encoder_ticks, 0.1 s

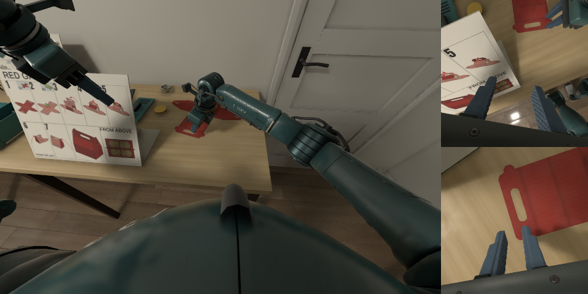R joints 68 -5 -67 63 -118 78 -9, 532 139 58, 15 36 -92, 93 -36 1, 22. L joints 74 71 -37 122 -87 106 11, 397 310 278, 36 -10 -93, -58 -80 -14, 50. Torso joints 398. Base. Head 5 50. Camera 106 6 461, 64 5 -77, 8 -100 0
2823,1994,1289,2762,703,2930,1945,22,2890,2856,1623,3438,1061,3255,2168,50,398,0,0,2048,2099,2621

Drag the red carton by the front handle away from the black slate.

2841,1929,1295,2638,731,2895,1848,22,2890,2856,1623,3438,1061,3255,2168,50,398,0,0,2048,2098,2621
